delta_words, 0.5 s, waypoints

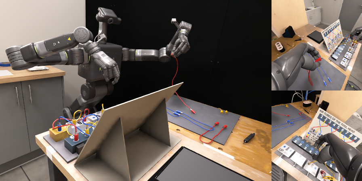R -99 204 745, 13 97 22, 86 0 -51, 28, tips 15 25 124, 23 68 125, 6 68 125, -10 40 66, -21 39 60. L 235 83 993, -50 85 -17, -33 0 94, 9, tips 16 -34 124, 24 -59 125, 7 -57 126, -10 -43 56, -22 -42 51. Base. Camera 1292, 3 32 95, 100 -8 0

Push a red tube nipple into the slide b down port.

R right 0 tipaway 0 open 1t500499500i501501500m500500500r500500500l500500500 L left 20 near 39 cw 5 close 9t501490497i499503499m499506498r500500500l501501500 B500496547
